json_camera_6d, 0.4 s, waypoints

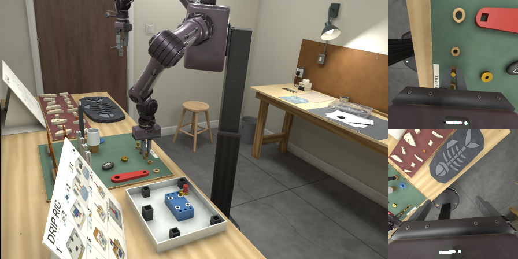R -382 -450 1661, -8 92 39, 12 -38 92, 110. L -204 98 1316, -8 92 39, -88 12 -46, 10. Base. Camera 655, 8 -92 -39
{"right": {"position": [-0.382, -0.450, 1.661], "rotation": [-0.990, -0.115, 0.080, 0.118, -0.379, 0.918], "gripper": 0.110}, "left": {"position": [-0.204, 0.098, 1.316], "rotation": [0.473, 0.377, -0.797, -0.878, 0.119, -0.465], "gripper": 0.010}, "base": [0.000, 0.000, 0.000]}

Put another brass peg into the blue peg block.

{"right": {"position": [-0.382, -0.450, 1.661], "rotation": [-0.990, -0.115, 0.080, 0.118, -0.378, 0.918], "gripper": 0.110}, "left": {"position": [-0.201, 0.082, 1.306], "rotation": [0.473, 0.377, -0.797, -0.878, 0.119, -0.465], "gripper": 0.000}, "base": [0.000, 0.000, 0.000]}
